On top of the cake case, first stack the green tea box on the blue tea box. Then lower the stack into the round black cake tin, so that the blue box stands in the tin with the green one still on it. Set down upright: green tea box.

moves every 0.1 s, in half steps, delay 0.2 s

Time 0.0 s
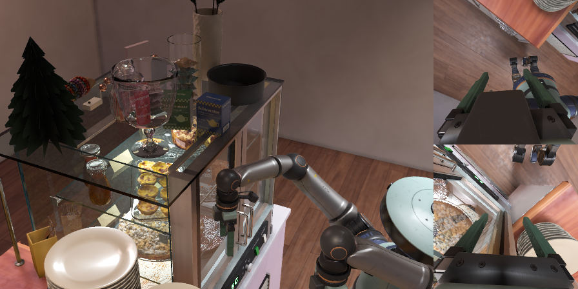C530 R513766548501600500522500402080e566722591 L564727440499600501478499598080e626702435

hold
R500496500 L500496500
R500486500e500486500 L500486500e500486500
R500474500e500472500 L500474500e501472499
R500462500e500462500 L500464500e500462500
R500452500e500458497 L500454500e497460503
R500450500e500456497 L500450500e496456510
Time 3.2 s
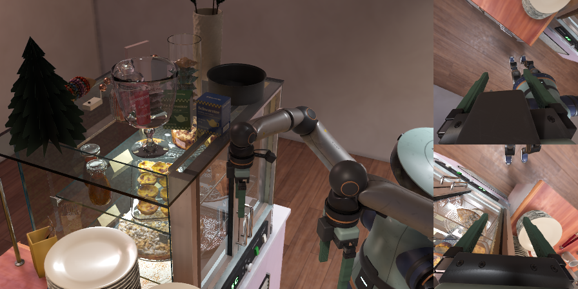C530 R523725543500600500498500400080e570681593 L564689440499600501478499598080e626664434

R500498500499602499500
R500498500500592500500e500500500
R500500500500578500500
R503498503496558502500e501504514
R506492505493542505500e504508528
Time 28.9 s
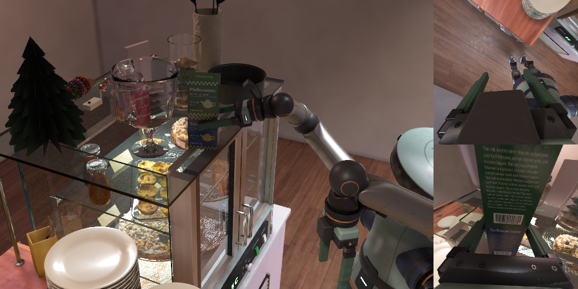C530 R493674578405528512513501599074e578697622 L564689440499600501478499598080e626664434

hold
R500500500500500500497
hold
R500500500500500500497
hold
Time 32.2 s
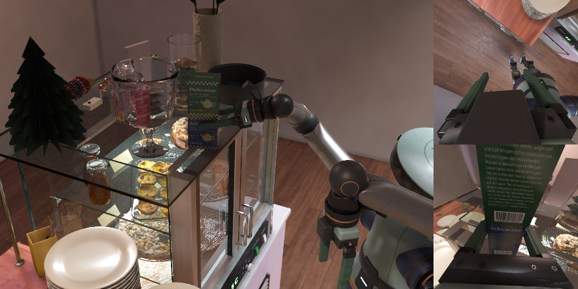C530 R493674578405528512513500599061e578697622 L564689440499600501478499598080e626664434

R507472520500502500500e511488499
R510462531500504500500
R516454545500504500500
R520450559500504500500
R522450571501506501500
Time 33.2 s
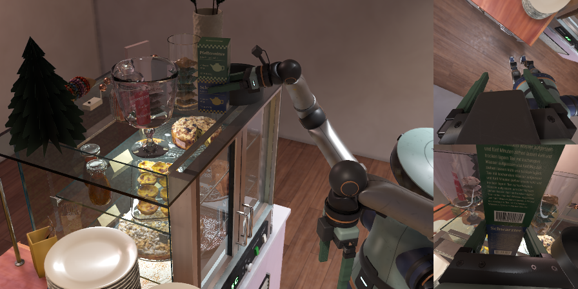C530 R501656603406528519520500598061e584695625 L564689440499600501478499598080e626665434

R528482591500508500500
R527486589501508501500e508518515
R528490591501508501500e503520514
R527494589500508500500
R528496591500506500500
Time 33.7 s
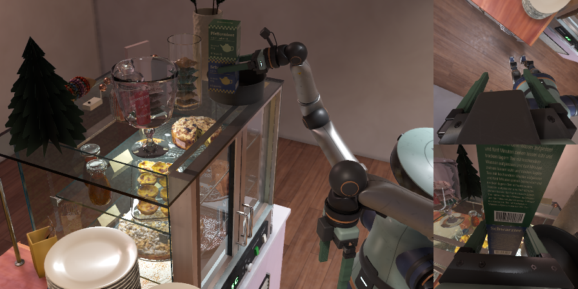C530 R509651628407528525526500597061e589698629 L564689440499600501478499598080e626664434

R530496589500506500500e506512508
R530498589500508500500
R525500585500508500500
R523500575501506501500
R521502566501506501500
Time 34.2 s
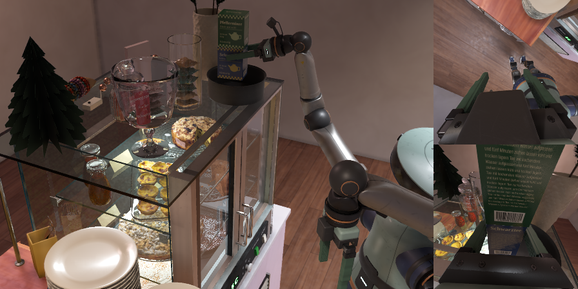C530 R517650654409529531532500595061e591701632 L564689440499600501478499598080e626664434

R516502547500506500500
R511502532
R506500517
R503500508
hold
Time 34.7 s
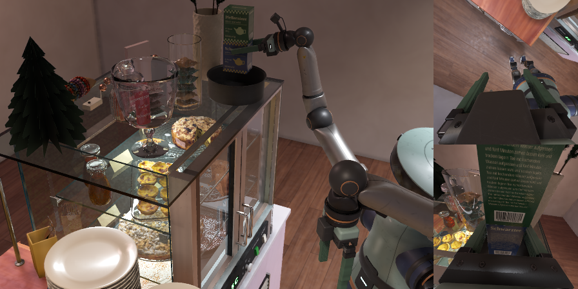C530 R521651666410529534535500594061e593701633 L564689440499600501478499598080e626664434

hold
hold
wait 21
R500506500
R500518500
R500534500
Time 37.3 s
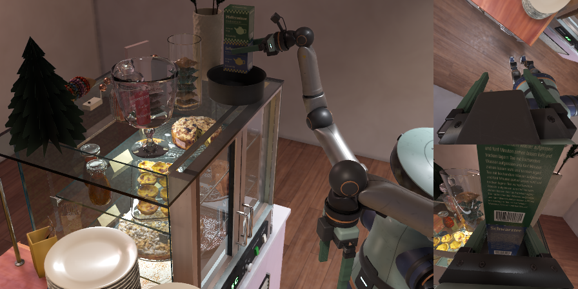C530 R521651667410529534535500594061e593701633 L564689440499600501478499598080e626664434

R500548500
R500558500
R500564500
R500560500
R500550500
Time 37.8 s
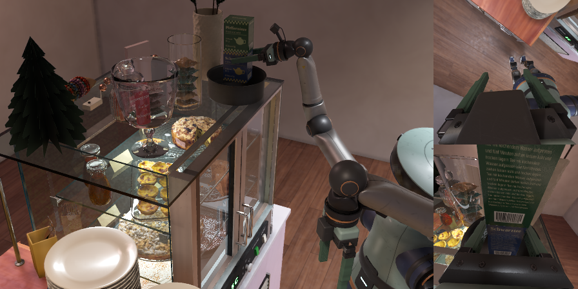C530 R521661667410528534536500593061e595712638 L564689440499600501478499598080e626664434

R499536499
R499524499
R500514500
R500506500
R499506501
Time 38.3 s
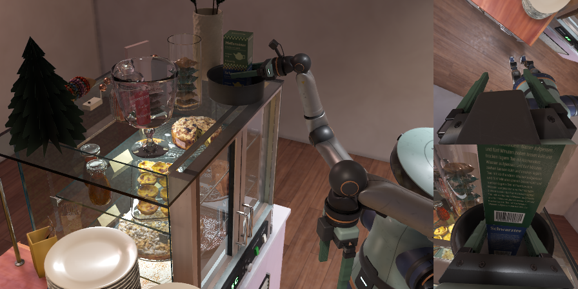C530 R521674667410528534536500593061e599723642 L564689440499600501478499598080e626664434

R499506501
hold
hold
R499506501499500499519
hold
hold
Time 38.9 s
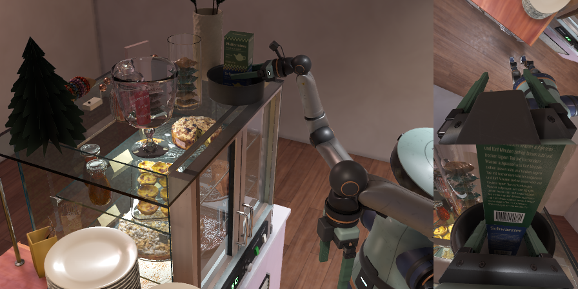C530 R521674666410528534535500594061e599724642 L564689440499600501478499598080e626664434

hold
R503498500
R511494497
R520490493
R533484487
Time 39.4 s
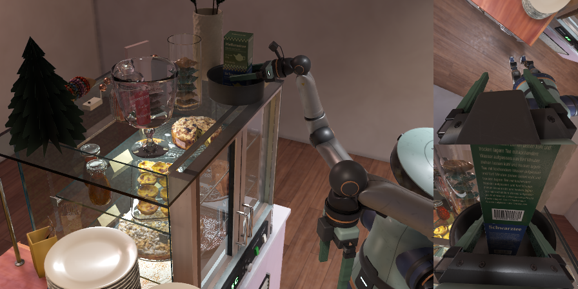C530 R521675667410528534535500594080e599724642 L564689440499600501478499598080e626664434

R547478481
R558472478
R565468476
R565468476
R565470476500502500500
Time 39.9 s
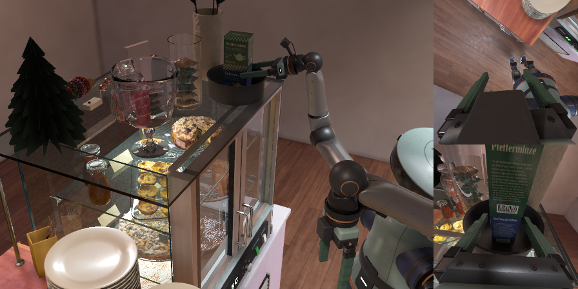C530 R532670663410528534535500594080e599722642 L564689440499600501478499598080e626664434

R556474480
R540480485
R522490493500500500500
R508496497
R503498500
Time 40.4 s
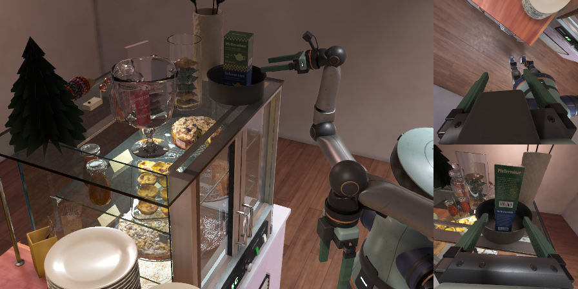C530 R547662657410528535536500593080e599716640 L564689440499600501478499598080e626664434

hold
hold
hold
hold
hold
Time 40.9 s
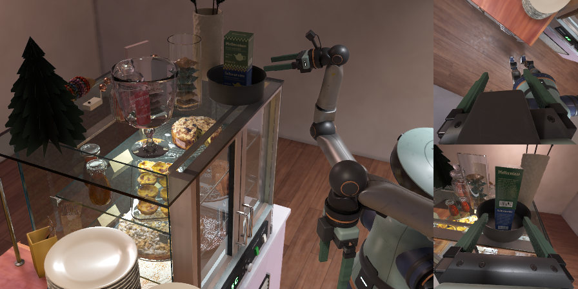C530 R548662657410528535536500593080e598716640 L564689440499600501478499598080e626664434

hold
hold
hold
hold
hold
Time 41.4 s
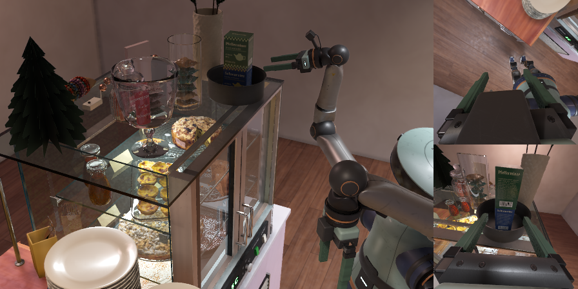C530 R548662657410528535536500593080e598716640 L564689440499600501478499598080e626664434

done
